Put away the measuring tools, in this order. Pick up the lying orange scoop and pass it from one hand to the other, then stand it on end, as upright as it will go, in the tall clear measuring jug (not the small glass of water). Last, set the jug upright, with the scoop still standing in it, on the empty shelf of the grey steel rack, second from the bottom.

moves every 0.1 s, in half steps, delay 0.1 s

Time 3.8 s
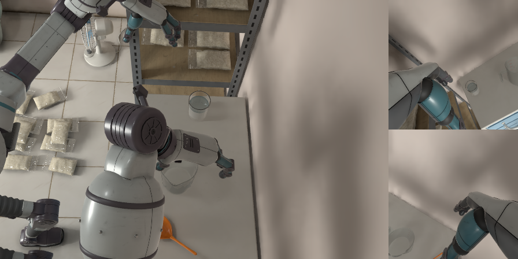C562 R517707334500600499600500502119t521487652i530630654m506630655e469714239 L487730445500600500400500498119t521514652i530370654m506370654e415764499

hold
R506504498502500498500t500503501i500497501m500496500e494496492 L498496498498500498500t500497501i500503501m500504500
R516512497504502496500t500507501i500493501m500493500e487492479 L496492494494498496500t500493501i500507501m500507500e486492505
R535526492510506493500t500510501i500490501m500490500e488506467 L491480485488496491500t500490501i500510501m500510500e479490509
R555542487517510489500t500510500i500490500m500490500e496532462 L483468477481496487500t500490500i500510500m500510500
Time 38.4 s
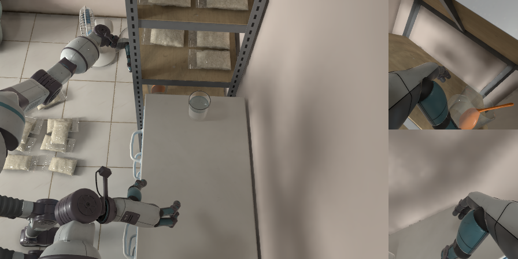C562 R498763334533571562584509446089t522503653i529613654m505613654e447723200 L470894550558542430423501437119t522528644i530358646m505357647e374846473

L415462547
L430466534
L451476523
L473488511
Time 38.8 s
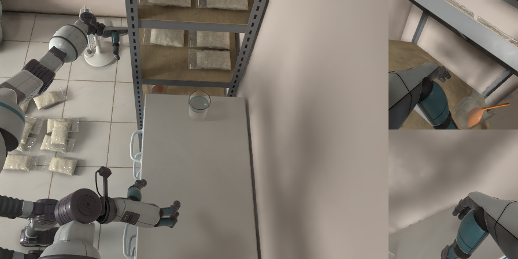C562 R498762334533571562584509446089t522503653i529613654m505613654e447723200 L453886561558543431423501436119t522527644i530358646m505357646e367839480

hold
hold
L500500500
hold
hold
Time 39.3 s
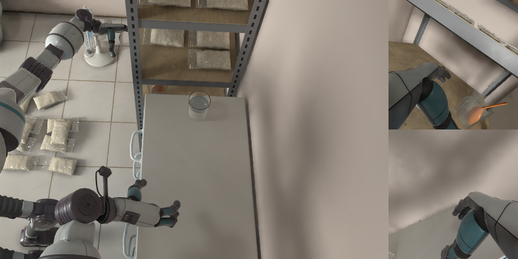C562 R498763334533571562584509446089t522503653i529613654m505613654e447723201 L450885562558543430423501437119t522527645i530358646m505357646e365838481

hold
hold
L502502498
hold
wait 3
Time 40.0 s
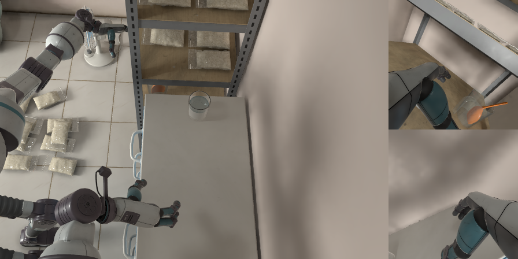C562 R498763334533571562584509446089t522503653i529613654m505613654e447723201 L450885562558543430422501437119t522527645i530358646m505357646e365838481

hold
hold
hold
hold
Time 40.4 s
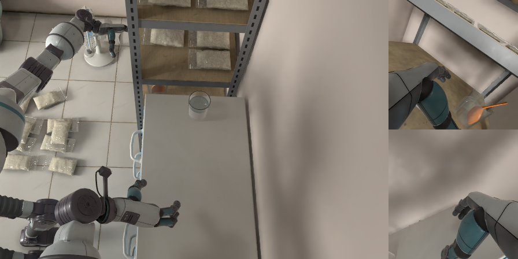C562 R498762334533571562584509446089t522503653i529613654m505613654e447723201 L450885562558543430423501437119t522527645i530358646m505357646e365838481

hold
hold
hold
hold
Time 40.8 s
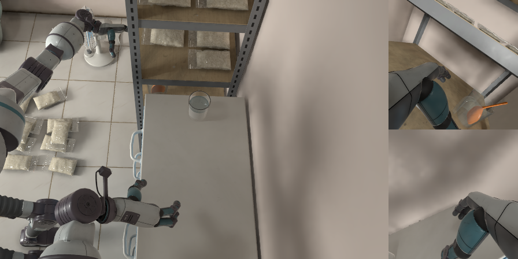C562 R498763334533571562584509446089t522503653i529613654m505613654e447723201 L450885562558543430423501437119t522527645i530358646m505357646e365838481

done
